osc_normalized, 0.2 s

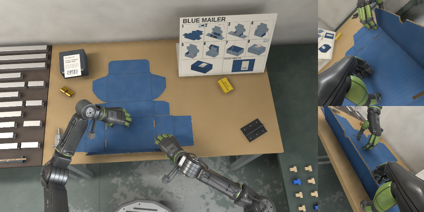R 446 -81 29, 16 14 -98, 72 66 21, 56, tips 15 12 124, 21 82 125, 4 83 125, -12 83 122, -28 85 109. L 543 130 17, 2 0 -100, -13 99 -1, 48, tips 15 -15 124, 21 -78 125, 4 -78 125, -12 -79 122, -27 -81 109. Base. Camera 176 -85 1290, 35 3 -94, 8 -100 0

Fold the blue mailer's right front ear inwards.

[0.002, 0.002, -0.004, 0.000, 0.000, 0.000, -0.17, 0.000, 0.000, 0.000, 0.000, 0.000, 0.000, 0.000, 0.000, 0.000, 0.000, 0.000, 0.000, 0.000, 0.000, 0.000, 0.000, 0.000, 0.000, 0.000, 0.000, 0.000, 0.04, 0.000, 0.000, 0.000, 0.000, 0.000, 0.000, 0.000, 0.000, 0.000, 0.000, 0.000, 0.000, 0.000, 0.000, 0.000, 0.000, 0.000, 0.000]
